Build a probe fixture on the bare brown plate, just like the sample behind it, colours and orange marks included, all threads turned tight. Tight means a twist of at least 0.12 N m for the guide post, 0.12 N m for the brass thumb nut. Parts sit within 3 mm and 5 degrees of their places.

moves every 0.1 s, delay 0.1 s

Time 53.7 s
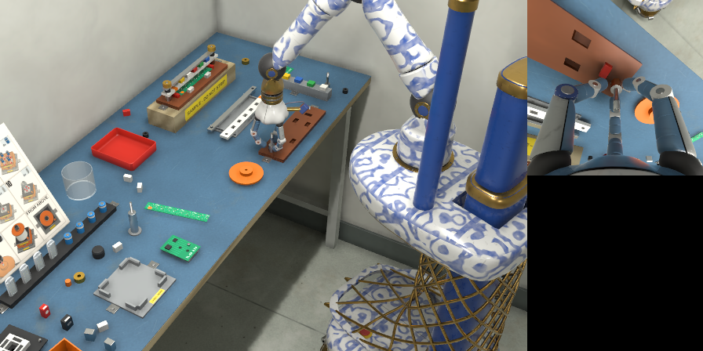C540 R504809652499600500475500403027t500479646i518511646m481510646e559686648

R500501500500453500500t500505500i496497500m504498500
R500502500499465500500
R500501500499482500500t500505500i496497500m504498500
R500500500500495500500t500505500i496498500m504498500
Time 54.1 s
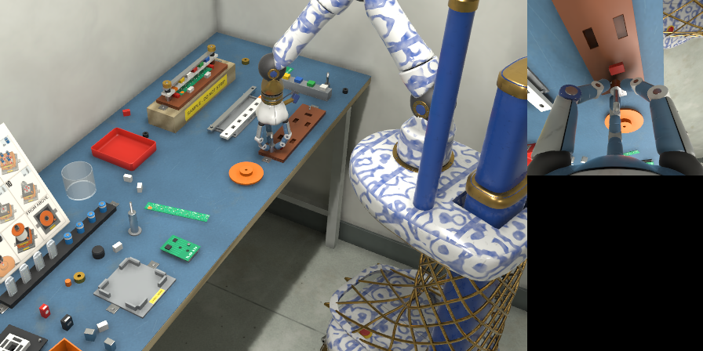C540 R504810652500600499526499404018t500484646i515508647m485509646e560688653

R500500500500502500500i499500500m504498500
R500500500500506500500t500505500m501500500
R500500500500517500500t500503498i494497497m505497497
R501500500500529500500t500506496i489494494m509494494
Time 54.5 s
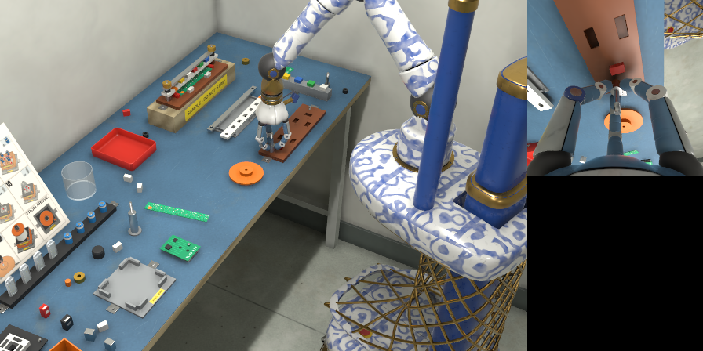C540 R504810652500600499515500401015t500487647i515508647m486509647e560687652

R500500499500542500500t500507496i487493494m511493494
R500500500500552500500t500508496i487493493m511493494
R500500500500557499500t500509496i485493493m512493494
R500500500500559499500t500510495i485493492m512492493
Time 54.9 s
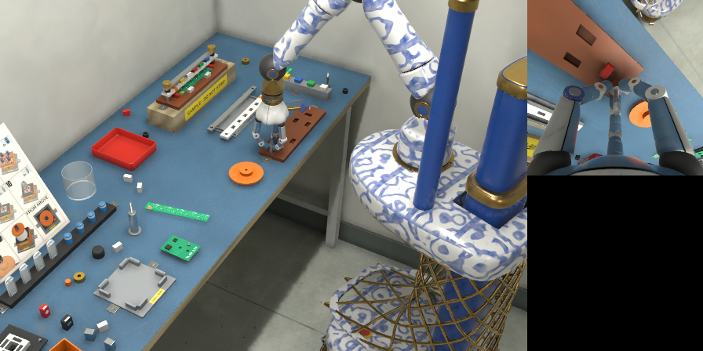C540 R505810652500600499457499410013t500487646i514507646m488507646e558686648

R500500500501559499500
R500500500501559500500
R499500500500558500500
R499500500500558500500
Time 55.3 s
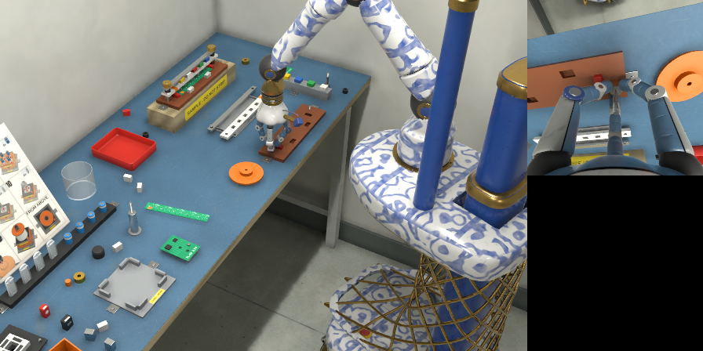C540 R505810651500600500401500484012t500487646i514506646m488507646e555685638

R499500501500559499500
R499500501500559499500
R499500501501559500500
R500500501501558500500i485495493m511494494
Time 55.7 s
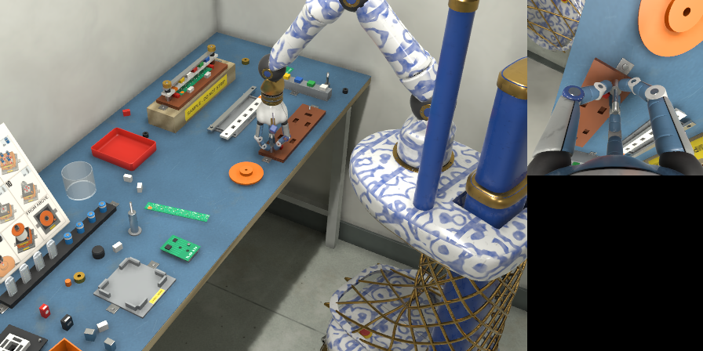C540 R505810651500600499424500565012t500486646i514506646m488506646e552685631

R500500501501559500500
R500500501500559500500
R500500501500558500500
R500500502500559499500
